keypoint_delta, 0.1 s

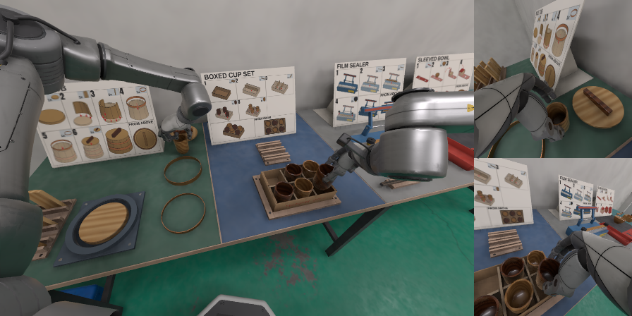R 274 374 338, -27 94 20, 58 0 82, 48, tips 13 16 134, 26 81 136, 7 81 136, -11 47 60. L -237 415 562, -3 94 34, 100 0 10, 63, tips 12 -11 134, 26 -91 136, 7 -90 136, -11 -44 71. Base. Head 6 43. Camera 495, 0 69 72, 100 0 0

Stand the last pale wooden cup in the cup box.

R499527499510500512493500488t499515498i499493499m500493498r500500500 L500510500493500500509500501t501496500i500505500m500505500r500500500 B500500500
